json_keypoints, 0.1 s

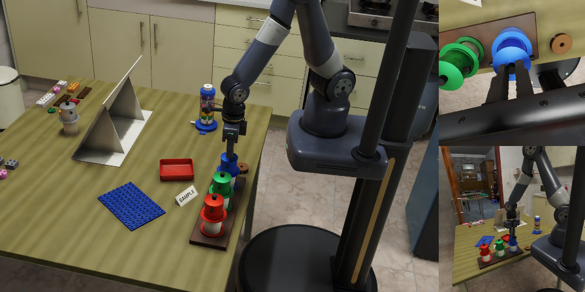R 359 162 934, 0 0 -100, -1 -100 0, 13. Base. Camera 309 1411 1813, 6 -82 -57, -99 -10 5
{"arm": {"points": [359.6, 161.4, 1053.8, 359.7, 178.2, 933.8, 359.2, 145.3, 933.7]}, "base": [0.0, 0.0, 0.000]}

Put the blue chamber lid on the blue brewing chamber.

{"arm": {"points": [359.9, 161.1, 1054.3, 360.3, 197.9, 934.4, 359.3, 125.1, 934.1]}, "base": [-0.1, -0.1, 0.000]}
